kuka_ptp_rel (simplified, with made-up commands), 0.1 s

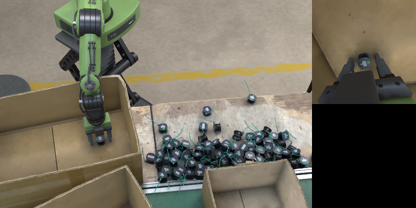R joints 43 73 -8 81 -8 23 -6, 348 -339 798, 4 -3 -100, -59 -81 0, 60. Torso joints 303. Camera 1098 -913 2148, -40 48 -78, 77 63 0

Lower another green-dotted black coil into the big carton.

PTP_REL {A1 -0.03, A2 -1.45, A3 -0.12, A4 1.13, A5 -0.09, A6 0.32, A7 -0.11}
